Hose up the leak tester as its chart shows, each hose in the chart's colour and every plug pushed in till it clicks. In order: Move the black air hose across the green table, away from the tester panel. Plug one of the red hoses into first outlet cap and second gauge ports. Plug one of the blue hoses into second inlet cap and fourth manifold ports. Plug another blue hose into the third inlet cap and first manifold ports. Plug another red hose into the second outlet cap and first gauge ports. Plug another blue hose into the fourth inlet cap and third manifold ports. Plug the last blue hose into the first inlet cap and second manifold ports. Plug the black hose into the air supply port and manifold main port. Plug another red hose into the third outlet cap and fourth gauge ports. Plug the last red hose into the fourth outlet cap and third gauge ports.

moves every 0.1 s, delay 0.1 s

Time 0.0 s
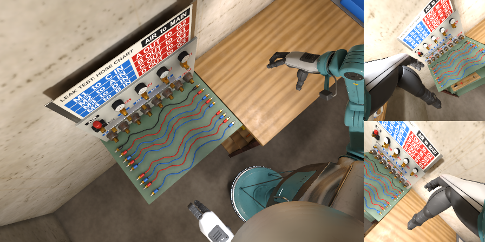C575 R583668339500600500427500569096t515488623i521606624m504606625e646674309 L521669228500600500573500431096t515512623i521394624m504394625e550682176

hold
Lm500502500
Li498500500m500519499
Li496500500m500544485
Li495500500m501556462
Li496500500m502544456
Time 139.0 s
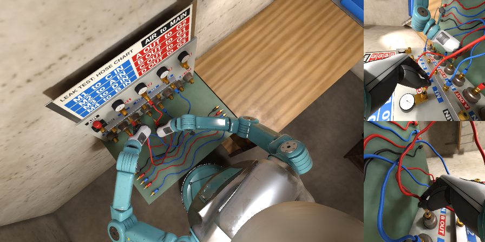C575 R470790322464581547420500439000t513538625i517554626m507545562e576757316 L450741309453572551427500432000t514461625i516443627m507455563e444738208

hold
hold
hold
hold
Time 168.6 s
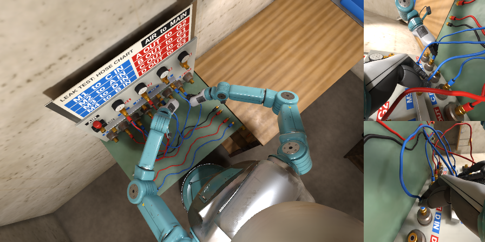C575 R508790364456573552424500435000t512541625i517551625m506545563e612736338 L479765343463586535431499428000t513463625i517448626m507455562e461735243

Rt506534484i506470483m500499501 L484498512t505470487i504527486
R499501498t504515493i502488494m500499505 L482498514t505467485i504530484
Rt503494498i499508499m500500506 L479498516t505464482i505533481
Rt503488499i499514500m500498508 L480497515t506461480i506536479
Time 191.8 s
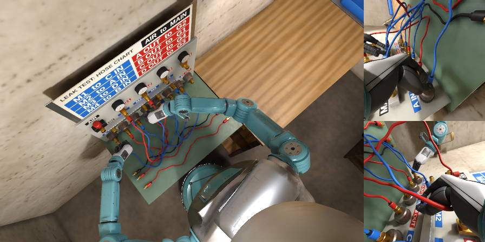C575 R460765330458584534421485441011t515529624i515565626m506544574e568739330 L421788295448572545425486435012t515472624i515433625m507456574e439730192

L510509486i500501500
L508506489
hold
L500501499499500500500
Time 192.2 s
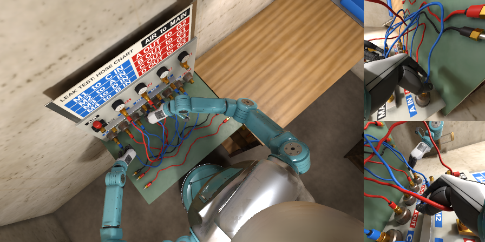C575 R461765330458584534421485441011t515529624i515565626m506544574e568739330 L425791290448572545425486435012t515472624i515434625m507456574e439730187

hold
hold
L500498502
L499497504t500498500i500502500
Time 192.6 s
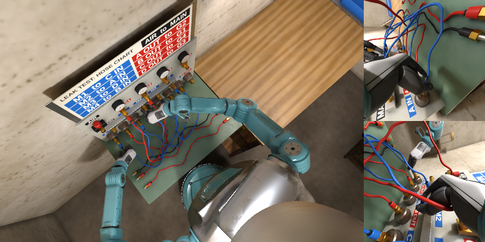C575 R461765330458584534421485441011t515529624i515565626m506544574e568739330 L425791290448573545425486435012t515472624i515434625m507456574e439730187

L498497504t500496500i500505500
L498499503
Lt499497500i500505500
L499500501t499497500i500505500
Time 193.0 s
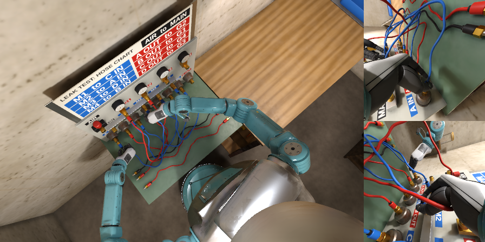C575 R461765330458584534421485441011t515529624i515565626m506544574e568739330 L424790291448572545425486435006t516469624i515438625m507456574e439730188

Lt500497500i501505500
Lt500497500i501505500
Lt500497500i501505500
Lt500497500i500505500
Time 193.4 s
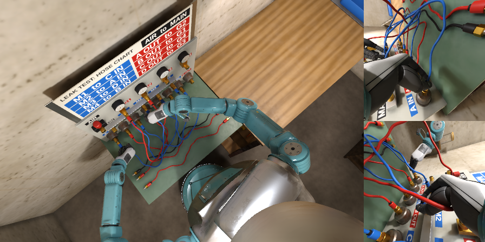C575 R461765330458584534421485441011t515529624i515565626m506544574e568739330 L424790291448572545425486435001t515466624i516443626m507456574e439730188

L500499501t500500501i500501499
L499498503t501487496i502515494m500500499
L496497505t503473489i505528487m500500497
L493496506t504464482i507535480
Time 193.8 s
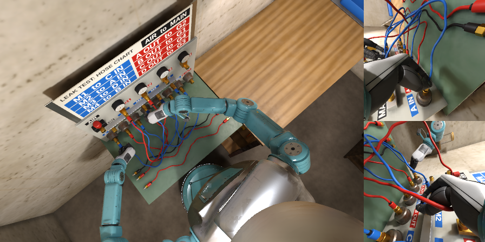C575 R461765330458584534421485441011t515529624i515565626m506544574e568739330 L424790292448573545425486436000t516465625i516447625m507456573e439730189

L491495508m500500497
L488494511i507534480m500500497
L486493512t504464482m500500497
L485494513m500500497
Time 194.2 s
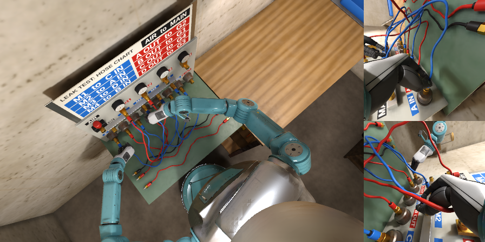C575 R461764330458584535421485441011t515529624i515565626m506544574e568739330 L423789293449574544425486436000t516465625i517448625m507456570e439730191

L486496510t503465483i506533481m500500497
Lt502469486i505528485m500500497
L486496510t502474490i504524489m500500497
Lt501479493i503519492
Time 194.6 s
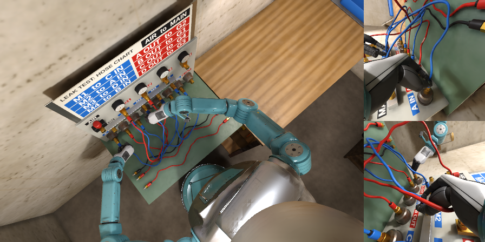C575 R461764330458584535421485441011t515529624i515565626m506544574e568739330 L422788293449574544425486436000t516465625i517448625m507456566e439730192

L487497509t500484495i502514495m500500501
L492500505t499489497i501509497m500500502
L497503501t499490497i501508497m500500504
L499505499
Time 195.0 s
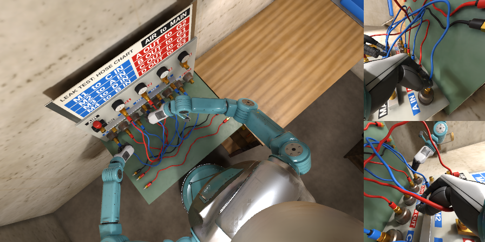C575 R461765330458584534421485441011t515529624i515565626m506544574e568739330 L423788293449573544425486436000t518465625i518448626m507456566e439730191

L500504498m500500503
Lt499494498i501504499m500500502
L498503500t499501499i499495500m500500504
Lt500506499i499489499m500500505
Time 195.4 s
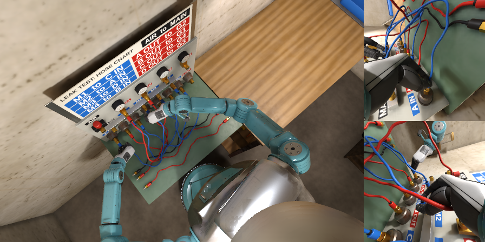C575 R461765330458584534421485441011t515529624i515565626m506544574e568739330 L423789293448572545425486435000t516465625i516447626m507456570e439730190

R500499500 Lt500507500i499488499
R501497499 L501499499t500507500i499489499
R503493497 L505494496t499503500i499495500
R504489492500501500500 L508489495500499500500t500501500i500499500
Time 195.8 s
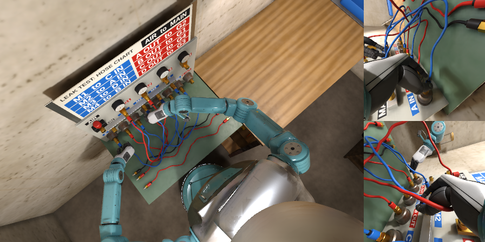C575 R461764330458584534421485441011t515529624i515565626m506544574e569739331 L423789293448572545425486435011t515472624i515435625m507456575e439730190

R503488486501503499500 L510485495501497500500t500499500
R502489478501506499500 L512483495501493500500i500501500
R504491472502510498500t500502500i500498500 L513483495501490500500t500497500i500501500
R511492470502514498500t501508498i501491498 L513487494501486500500t500496499i500502499
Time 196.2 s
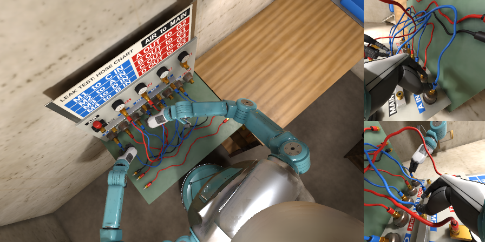C575 R463759323462584538417487446011t515529624i515565626m506544574e568740330 L428783290445572542430486430011t515471624i515435625m507456575e439729186

R519492472503516498500t500502500i500498500 L512492491502483500500t501486496i502513496m500500497
R531491479503517498500t500509497i501490497m500500499 L511497487503481500500t500500499i500501500m499500500
R541490486503518498500t499498501i499503501m500500501 L511500483503480500500t501490497i501509498m500500498
R547494495503519498500 L511502481502480501500t502481493i503517493m500500497
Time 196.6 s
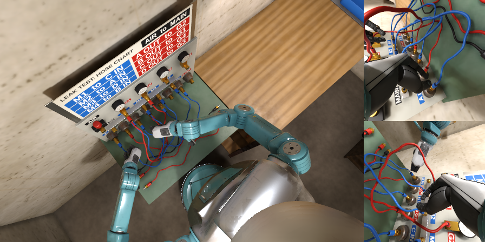C575 R474755313474583549406491467001t515535623i516558624m506544573e567745325 L432780285436571529449489415000t516464622i516441624m506456573e442733182

R548500504503519498500 L510503480502481501500t500504502i500497501m500500501
R548507513503519497500 L509506480503481500500t500496499i500505499m500501500e513515492
R547511519503519497500t500499500i500501500 L509509480503480500500t499512503i498491503m500500502
R546514523503519497500 L509512480502480501500m500500501
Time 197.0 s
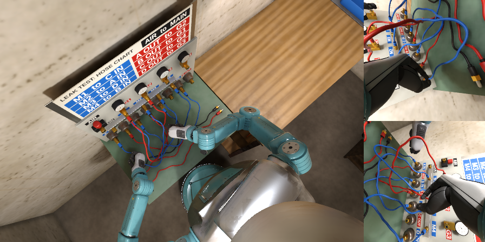C575 R497756317493581558400494497006t515532624i515562626m506544575e579751325 L437782275429570510479493402000t516460622i517446623m506457573e450742177

R546517524503519497500 L508514480501481501500
R544520524503519496500 L507515482502481500500
R542523523503519496500 L507515485502481500500
R539528523503519497500 L506515488502481501500
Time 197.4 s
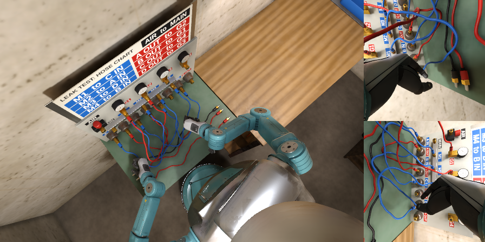C575 R514763327511579560402497521007t515531624i515562625m506544575e589753325 L440787267429570494504495400007t515469624i516438625m506456574e456749176

R537532523503519498500e530503496 L506514491502481501500
R536534523504519497500e527502495 L506513495502481501500
R534535523504519497500e524503493 L505513499502481500500
R532536522503519498500e520503492 L505514503502481500500
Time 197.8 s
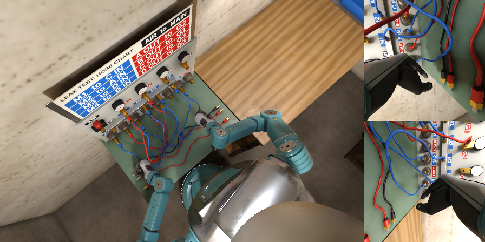C575 R531777337530575558412499548007t515531624i515562625m506544575e602755323 L443793263432570476532499405007t515470624i516438625m506456574e465758180

R528535521503518498500 L505513506502481500500
R520534519502515498500 L505512509501483500500
R512533517502513498500 L504511510501486500500
R504529514502510499500 L503508509501490501500
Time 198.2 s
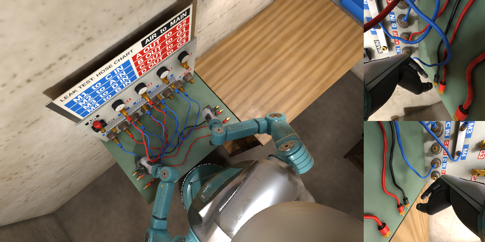C575 R542791346546572552426499568007t515531624i515562625m506544575e609756320 L445799266441571461556500417007t515470624i516438625m506456574e474764191

R498524510501507499500 L502504506501494501500
R496517507501504500500 L502502503
R497511504500502500500
R498505502500501500500 L500500500
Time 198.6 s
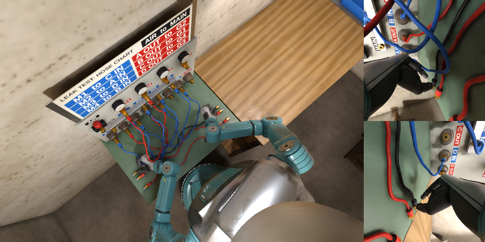C575 R541801350552571548434498575007t515531624i515562625m506544575e605759316 L446801268444570457562502422007t515470624i516438625m506456574e478766197

hold
hold
hold
hold
